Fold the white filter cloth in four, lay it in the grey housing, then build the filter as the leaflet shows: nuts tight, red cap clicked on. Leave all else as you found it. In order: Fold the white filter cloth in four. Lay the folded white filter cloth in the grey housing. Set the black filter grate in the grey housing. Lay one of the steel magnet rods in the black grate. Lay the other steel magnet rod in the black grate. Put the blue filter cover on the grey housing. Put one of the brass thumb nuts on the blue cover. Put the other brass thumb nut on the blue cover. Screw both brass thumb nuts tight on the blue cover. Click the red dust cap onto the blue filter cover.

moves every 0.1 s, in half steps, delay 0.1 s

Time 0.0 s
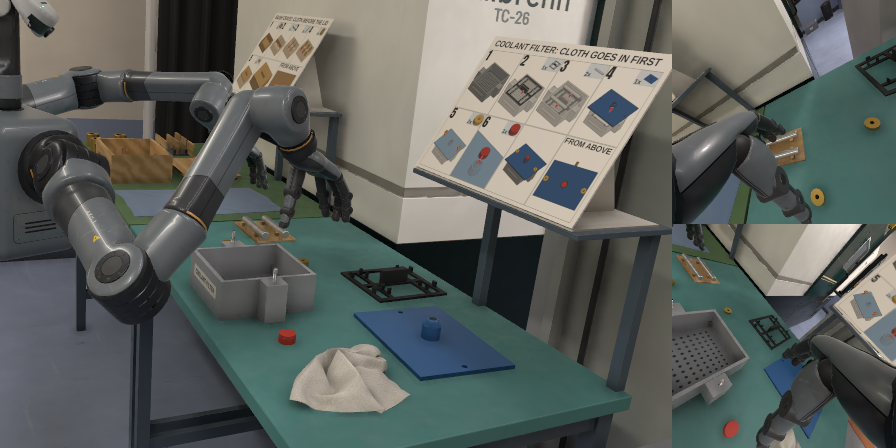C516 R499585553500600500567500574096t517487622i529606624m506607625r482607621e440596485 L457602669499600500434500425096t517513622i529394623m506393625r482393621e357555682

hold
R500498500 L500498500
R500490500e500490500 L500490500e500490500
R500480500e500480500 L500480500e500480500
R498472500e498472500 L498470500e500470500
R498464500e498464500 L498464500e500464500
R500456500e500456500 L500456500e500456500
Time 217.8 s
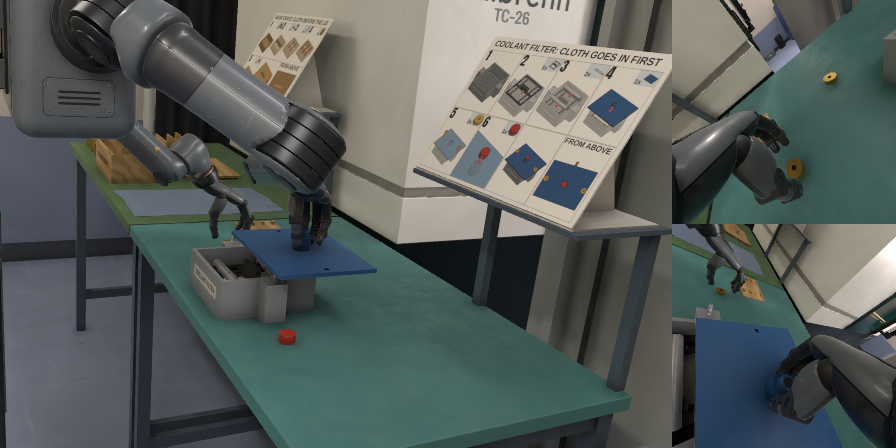C516 R496605586500600500533499594027t517522624i525567625m506565625r486559621e496541473 L449632668500600500411500454054t517489624i527418625m506418624r484418621e352536651

hold
hold
hold
hold
R471500508 L500500498
R440502521t506532489
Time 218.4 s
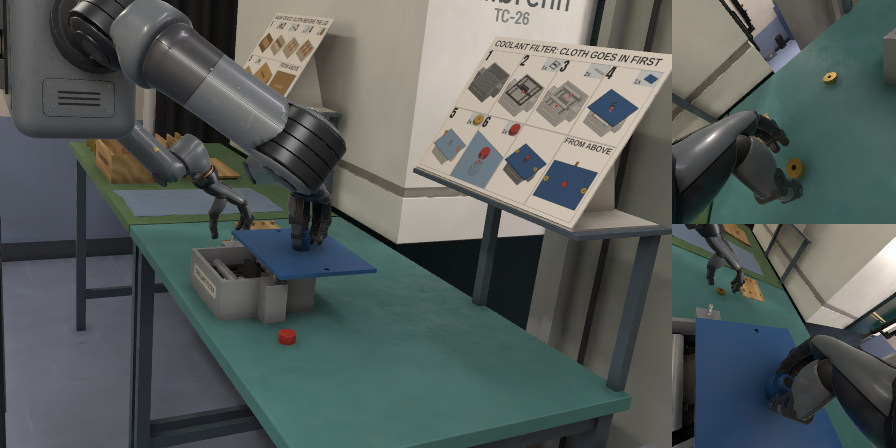C516 R495605587500600501533499594027t517522624i525567625m506565625r486559621e495542474 L449632668500600500411500454054t517489624i527418625m506418624r484418621e352536651

R416504529502498500500e488534531
R410502531e485534537
R418502527502498500500e485532535
R438500521
R467500511
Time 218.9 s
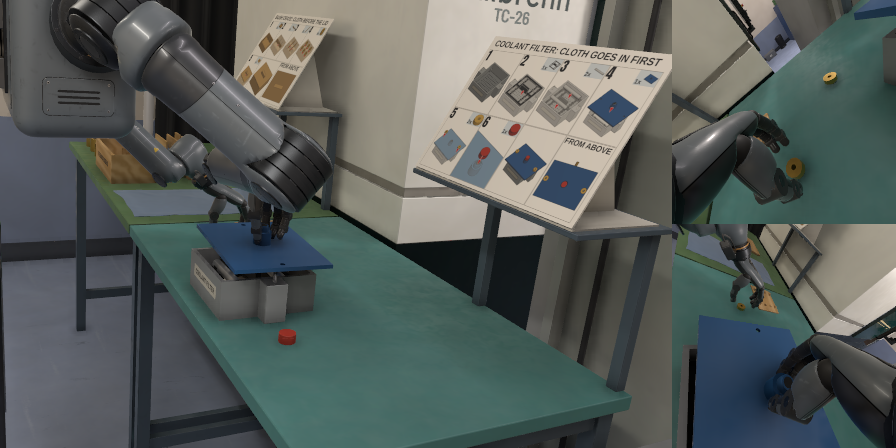C516 R474606594500600502532498595027t518522624i525567625m506564625r486559621e492551483 L449632668500600500411500454054t517489624i527418625m506418624r484418621e352536651

hold
hold
hold
R500498498
R500502500t503532489
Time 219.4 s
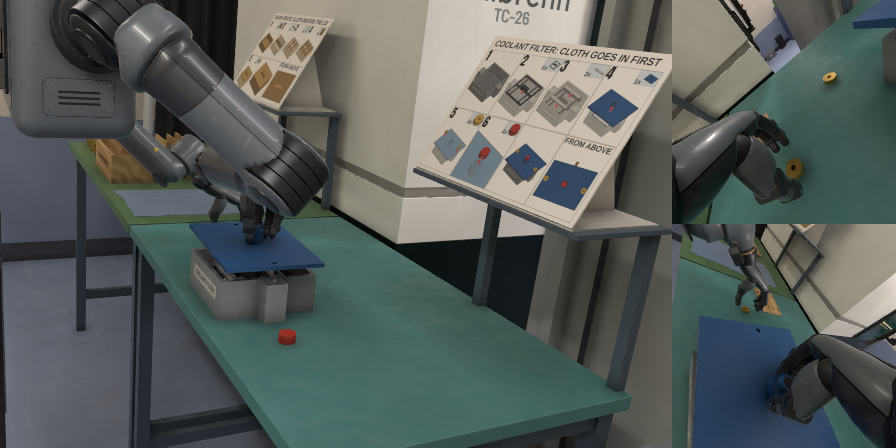C516 R473607594500600502532498595027t518522624i525567625m506564625r486559621e491551483 L449632668500600500411500454054t517489624i527418625m506418624r484418621e352536651

R500506500
R498508498
R498508498
R500508500
R500510500
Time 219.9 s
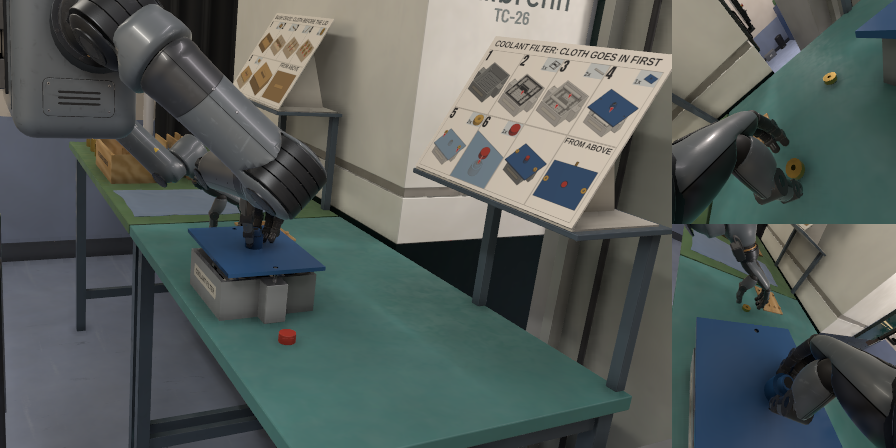C516 R473609594500600502532498595027t517522624i525567625m506565625r486559621e490552483 L449632668500600500411500454054t517489624i527418625m506418624r484418621e352536651

R498510498
R498508498
R500508500
R500508500
R500508500
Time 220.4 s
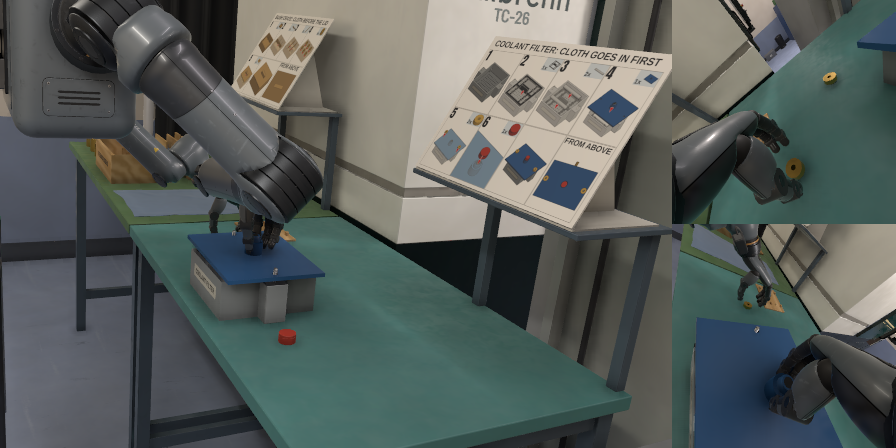C516 R473613594500600502532498595027t517522624i525567625m506565625r486559621e489554483 L449632668500600500411500454054t517489624i527418625m506418624r484418621e352536651

R500508500
R500508498
R500508498
R500508498
R500496500
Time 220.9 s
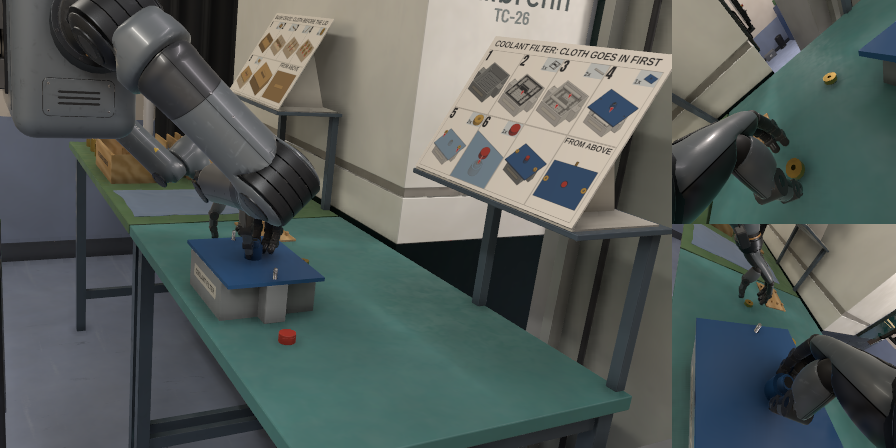C516 R473615594500600502532498595027t517522624i525567625m506565625r486559621e489555483 L449632668500600500411500454054t517489624i527418625m506418624r484418621e352536651

hold
hold
hold
hold
hold
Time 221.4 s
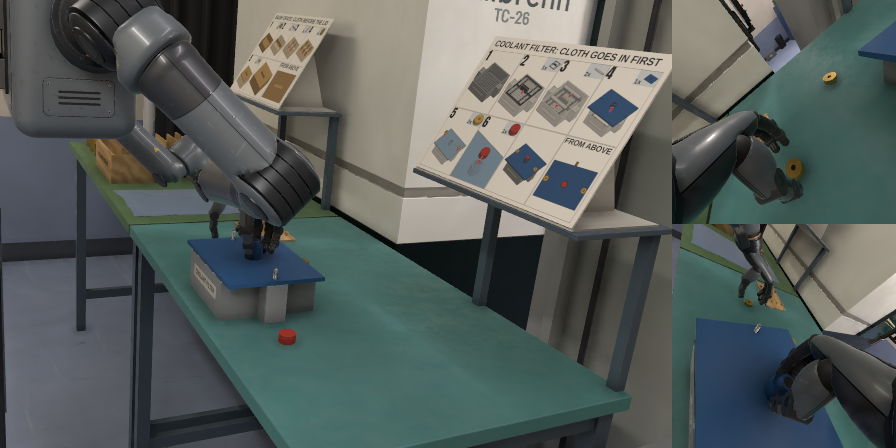C516 R473615594500600502532498595027t517522624i525567625m506565625r486559621e489555483 L449632668500600500411500454054t517489624i527418625m506418624r484418621e352536651

Lt500496500i500502500m500502500r500502500
L500504500t500494500i500505500m500505500r500505500
R500498498 L498508498
L498510498t500498500i500501500m500500501r500504500
L498510498t500492499i500504500m500501500
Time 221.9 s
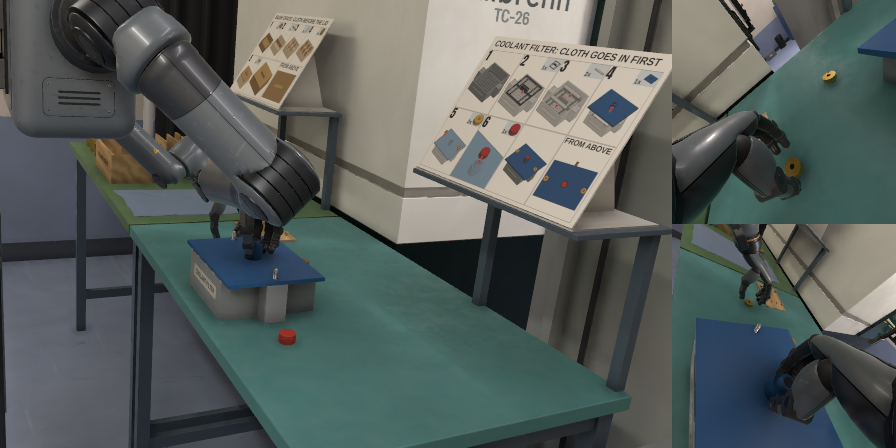C516 R473615594500600502532498595027t517522624i525567625m506565625r486559621e489555483 L449633668500600500411500454044t517483624i526423625m506422625r485423621e352537650

L500512498t500499500i500501500
L500512498t500492499i500506499m500504499
L498510498t500503500i500499500m500501500
L498510498i500499500
L500510498
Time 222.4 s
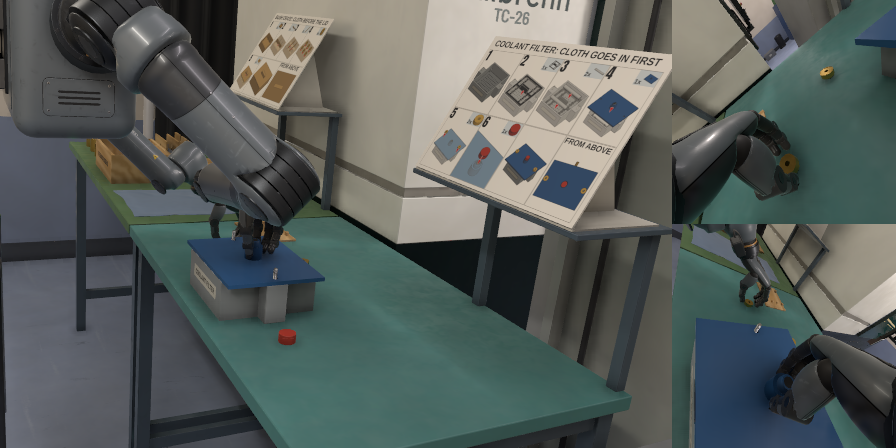C516 R473615594500600502532498595027t517522624i525567625m506565625r486559621e489555483 L449636668500600500411500454038t517479623i526425624m506424624r485424621e352539649

L500510500
L500510500
L500512498
L498500498
hold
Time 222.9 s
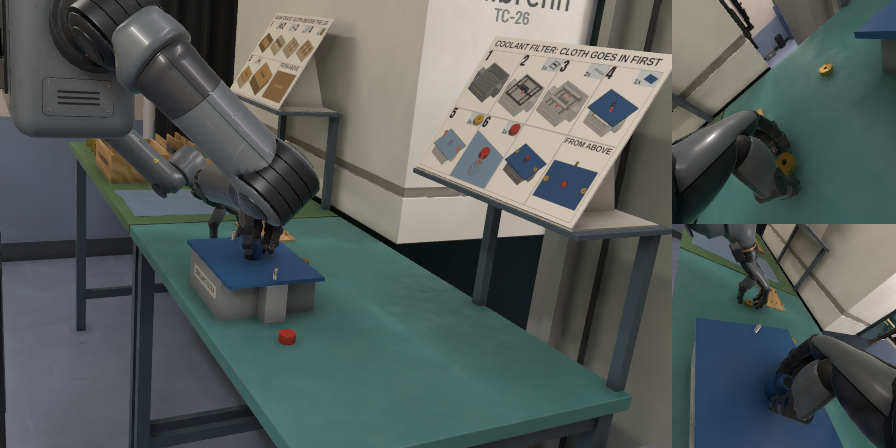C516 R473615594500600502532498595027t517522624i525567625m506565625r486559621e489555483 L449638668500600500411500454042t516483623i526424624m506424624r485424621e353541648

hold
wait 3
Lt500497500i500502500m500502500r500502500
Lt500495500i500504500m500505500r500505500
Li500504500
L502500500t500496500i500504500m500505500r500504500
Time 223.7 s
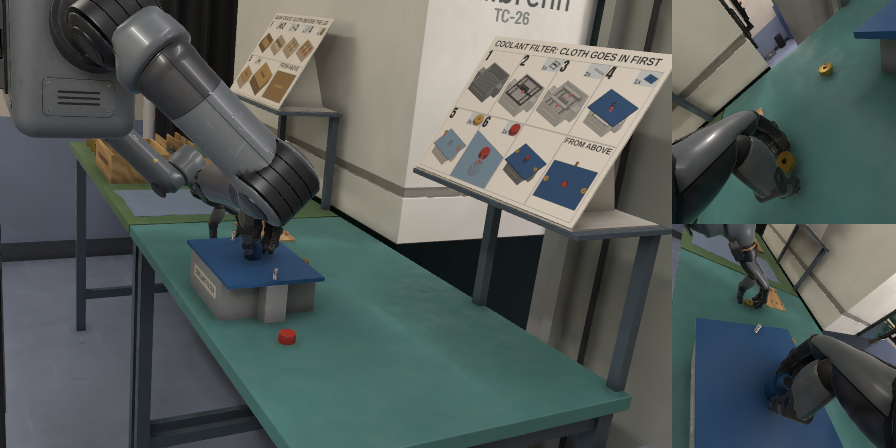C516 R473615594500600502532498595027t517522624i525567625m506565625r486559621e489555483 L449638668500600500411500454037t517480623i526427624m506427624r485427621e352541648

Lt500496500i500504500m500505500r500504500
Lt500496500i500504500m500505500r500504500
Lt500496500i500504500m500505500r500504500
Lt500496500i500504500m500505500r500504500
Lt500495500i500504500m500505500r500504500
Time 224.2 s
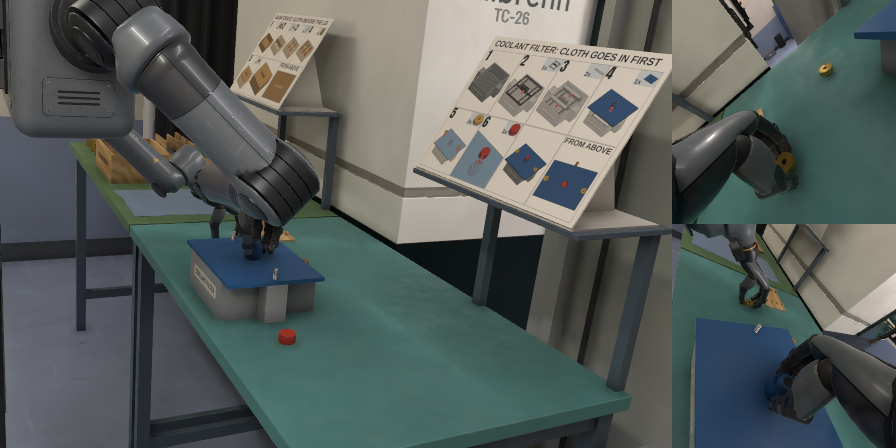C516 R473615594500600502532498595027t517522624i525567625m506565625r486559621e489555483 L449638668500600500411500454027t517476624i525432624m506434624r486433621e353541648

Lt500501500i500504500m500499500r500504500
Lt500495499i500501499m500501499r500505500
Lt501487497i500505498m500503498
Lt502481495i499507498m500505498
Lt502485496
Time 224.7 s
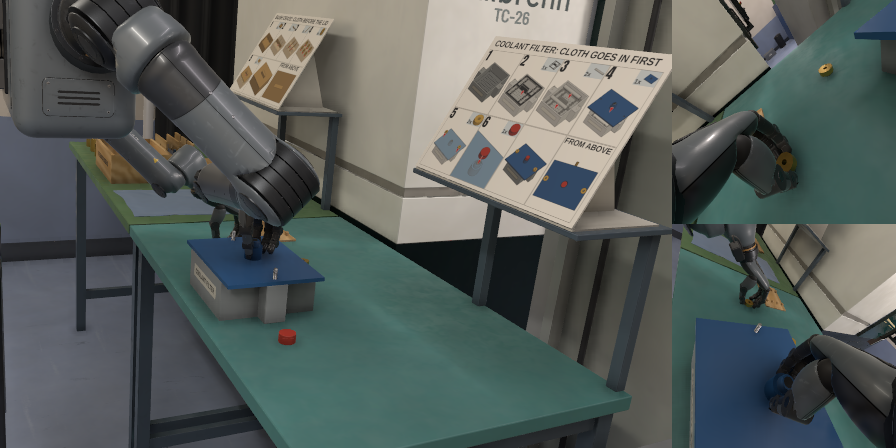C516 R473615594500600502532498595027t517522624i525567625m506565625r486559621e489555483 L449638668500600500411500454023t517474623i525435624m506435624r486440621e353541648

Lt501488497
hold
hold
hold
hold
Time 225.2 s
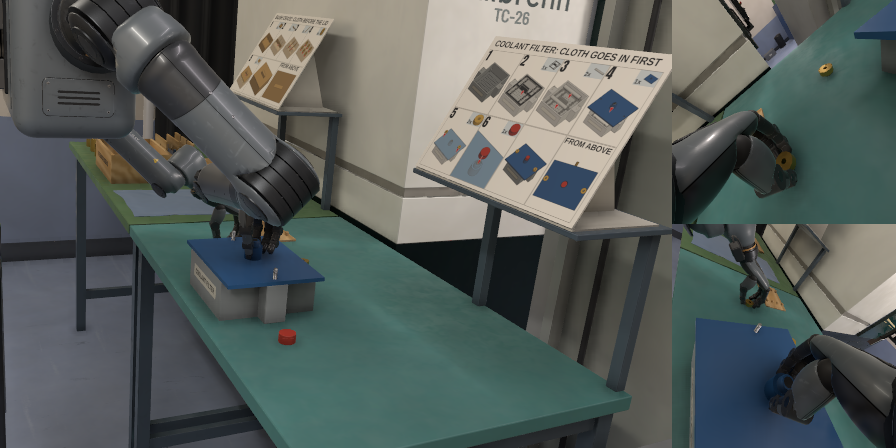C516 R473615594500600502532498595027t517522624i525567625m506565625r486559621e489555483 L449638668500600500411500454022t516473623i525435624m506435624r486440621e353541648

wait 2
R500500500t503517496i499487496m500495498 L504470494500502502500
R500502500t500501500i500499500m500499500 L507440483500506502500
Rt500499500i500501500m500501500r500501500 L517430459502514500500t502487497
Rt500499500i500502500m500502500r500502500 L525436432500520500500
Rt500499500i500502500m500503500r500503500 L529440417500524500500t503485496i499509497m500506498
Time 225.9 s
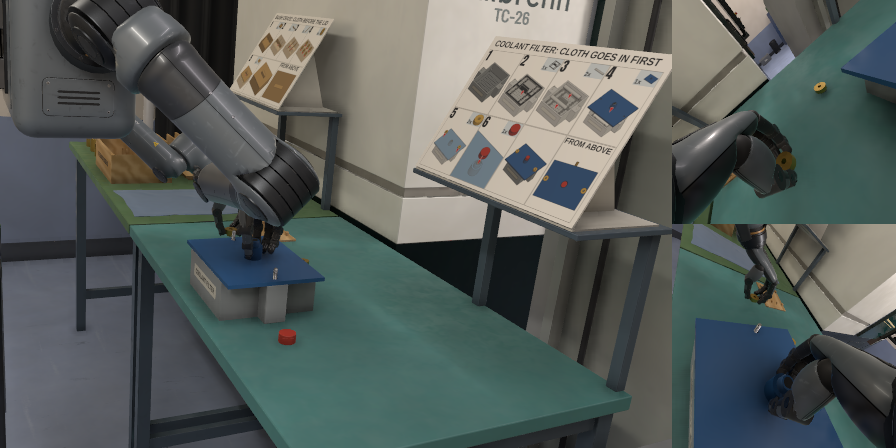C516 R473615594500600502532498595031t517520624i525569625m506566625r486560621e489555483 L452625659500600500407500462022t516473623i525435625m506435624r486440621e352532652

R500496498t500498500i500503500m500503500r500504500 L531442415500526500500t503483495i499510497
R504470496t500497500i500505500m500506500r499509500 L531444413500526500500t503482495m500507498
R509446487t500500499i500503500r499510500 L531446411498528500500
R527450462500504500500t500502500r499508500 L533456409498528500500e531492514
R551470434498506500500t500503500i500499499 L534468405500528502500
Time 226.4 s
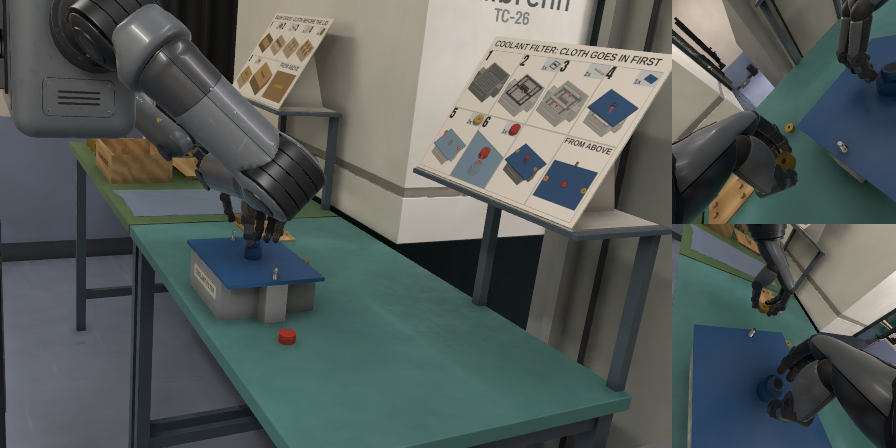C516 R475606591501600502533498594038t517519623i526573625m506573625r485571621e491551479 L460611636500600500401500486021t517473623i525435624m506435625r486440621e357528656

R562484419498506500500 L536480401500530502500
R565488416500508500500e501448416 L536488399500530500500
R563490417500508502500 L536494399500530500500
R564490419498508502500 L536494399498532500500
R562492419498508500500 L536494399498532500500
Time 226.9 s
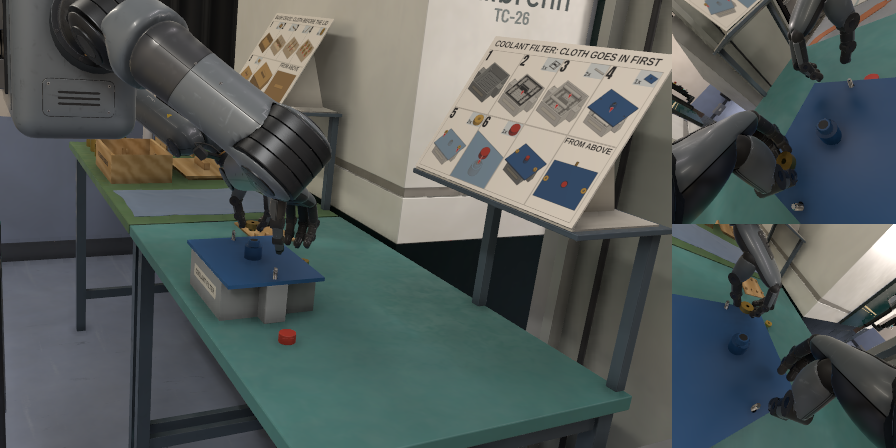C516 R491603570500600502539499592036t517521624i526572624m506573625r485573621e491540460 L469608611499600501401499511021t517473623i525435624m506435625r486440621e367536656

R563492417498508500500 L536496401500530500500
R563492417498508500500 L536496399500530500500e575534486
R562490419498506500500 L536494399500530500500e579528484
R553492432500506500500 L534496399500530500500e580528475
R540494449 L534494403498530500500e580524471
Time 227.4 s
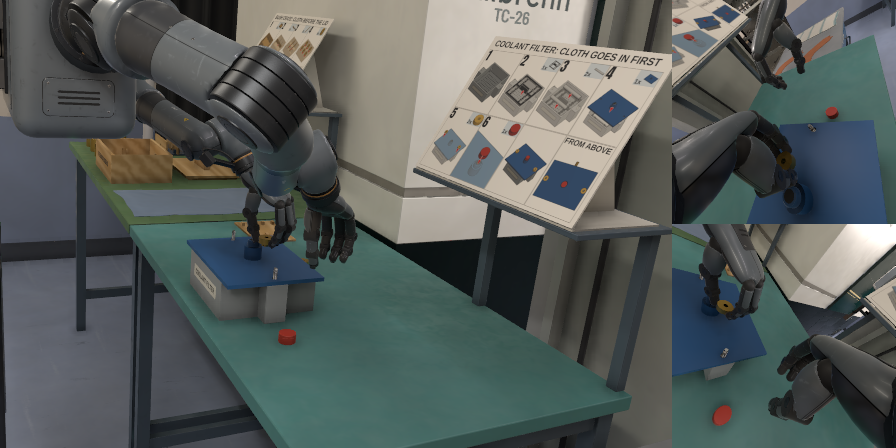C516 R509601547500600501545499589036t517521624i526572624m506573625r485573621e485520441 L480607581499600501409499542021t517473623i525435624m506435625r486440621e392548650

R522496472498502500500 L528496419498524500500e568516474
L521496438500518500500
L511498467500510498500
L503498490
R498500500
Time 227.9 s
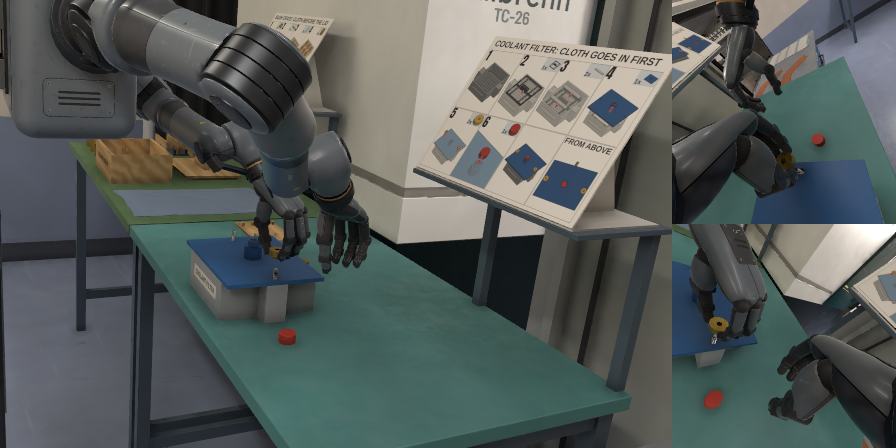C516 R512600543500600500546500589036t517521624i526572624m506573625r485573621e484517440 L485607567500600501416499554021t517473623i525435624m506435625r486440621e403551645

hold
hold
hold
hold
L500502500
L500506502
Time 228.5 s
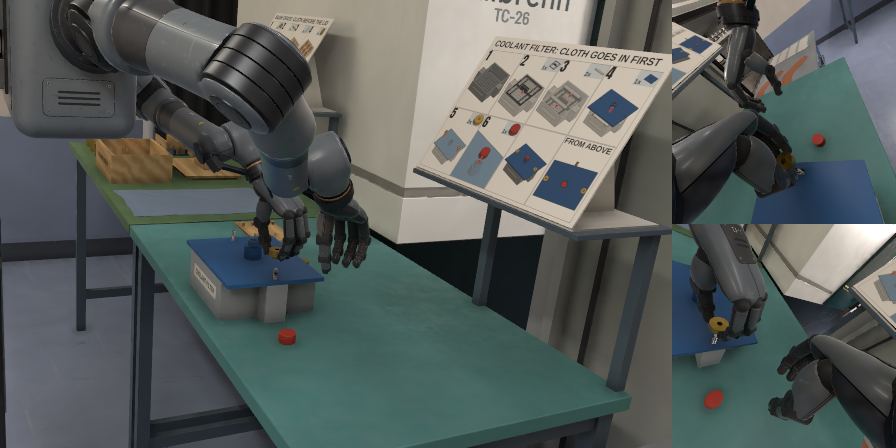C516 R512600543500600500546500589036t517521624i526572624m506573625r485573621e484517440 L485607567500600501416500554021t517473623i525435624m506435625r486440621e403551645

L500510502
L500510500
L498510500498500500500
L498510500
L500510502
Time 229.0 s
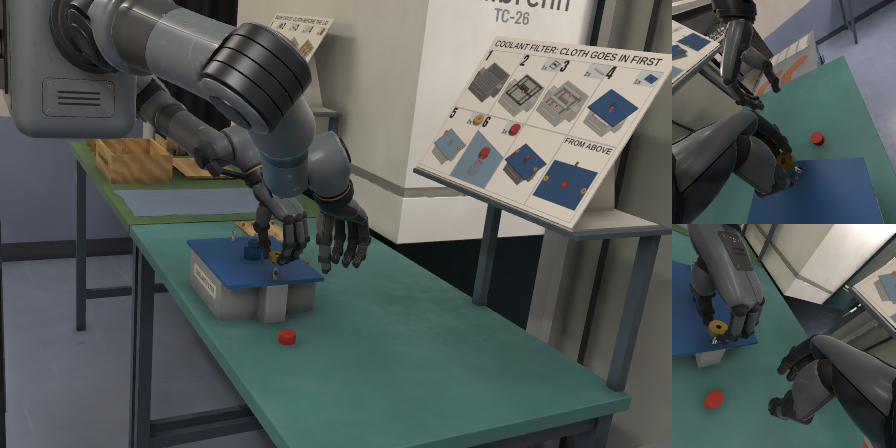C516 R512600543500600500546500589036t517521624i526572624m506573625r485573621e484517440 L485610568500600500416500554021t517473623i525435624m506435625r486440621e402552645

L500508500
L500508500t501483495
hold
L500502500
L500502500
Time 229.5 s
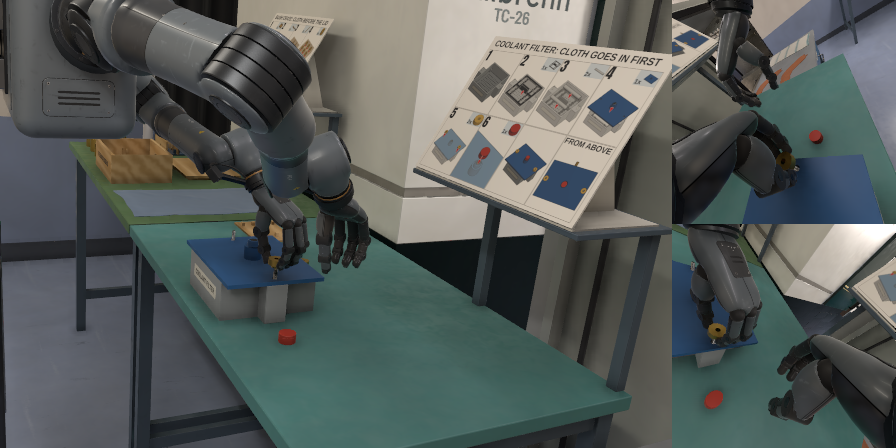C516 R512600543500600500546500589036t517521624i526572624m506573625r485573621e484517440 L485611568500600500416500554021t516473623i525435624m506435625r486440621e402552644

L500504500
hold
L500502500
L500502500
L498504500
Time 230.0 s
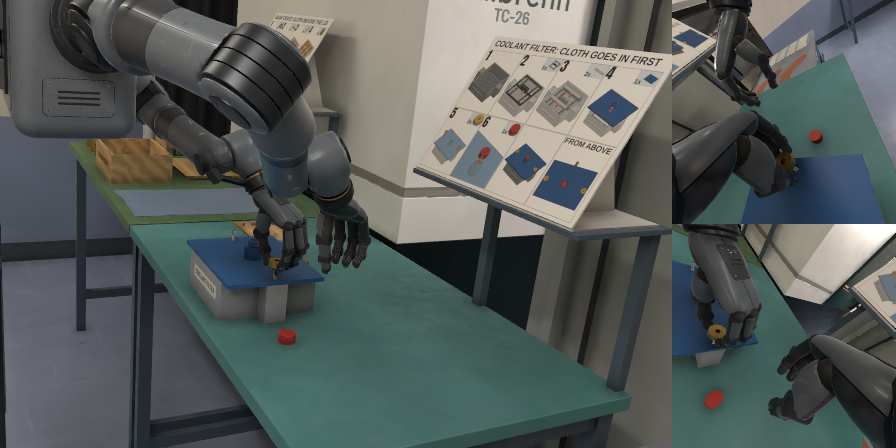C516 R512600543500600500546500589036t517521624i526572624m506573625r485573621e484517440 L485612568500600500416500554021t516473623i525435624m506435625r486440621e402553644

hold
L500504500
Lt504483496m500508497
L500502500
L500502500
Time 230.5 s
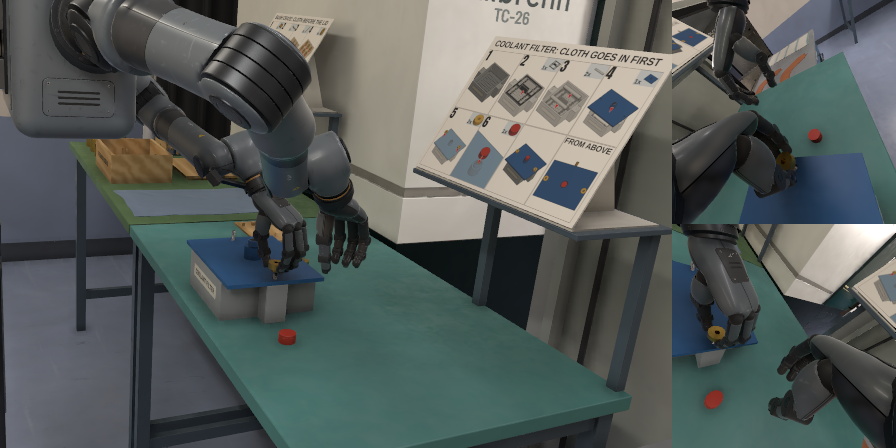C516 R512600543500600500546500589036t517521624i526572624m506573625r485573621e484517440 L485613568500600500416500554021t517473623i525435624m506435625r486440621e402553644

L498504500
L498506500
L500508500
L500508500
L500506500
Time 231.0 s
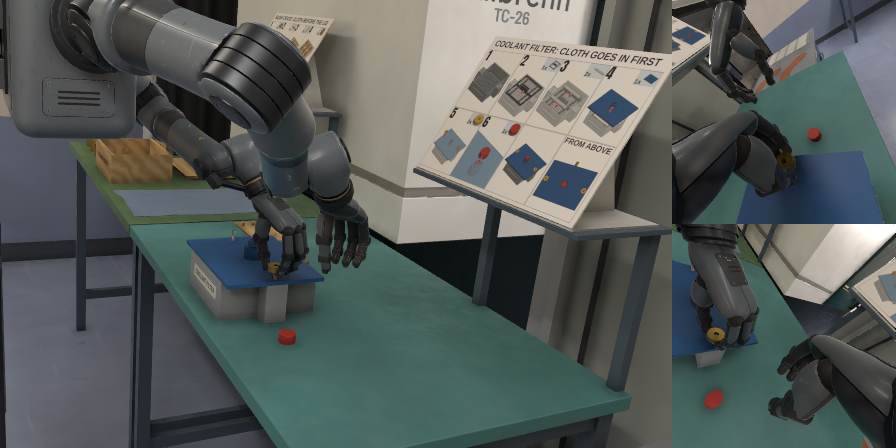C516 R512600543500600500546500589036t517521624i526572624m506573625r485573621e484517440 L485615568500600500416500554021t518473624i525435624m506435625r486440621e402554644

L500506500
L498506500t501483495
L498506500
L500500500
hold
hold
